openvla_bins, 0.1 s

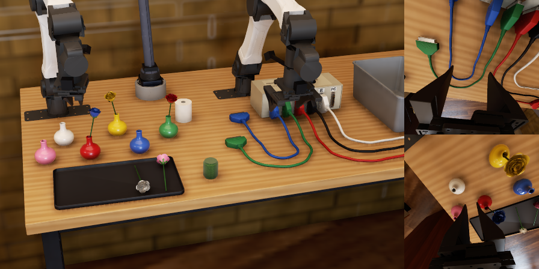R -333 -87 1660, -2 84 54, 100 2 1, 22. L 224 -79 1710, -2 85 53, 96 -13 25, 75. Camera 1647, 0 -88 -47

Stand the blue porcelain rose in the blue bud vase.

127 133 120 129 161 140 74 128 128 128 128 128 128 255
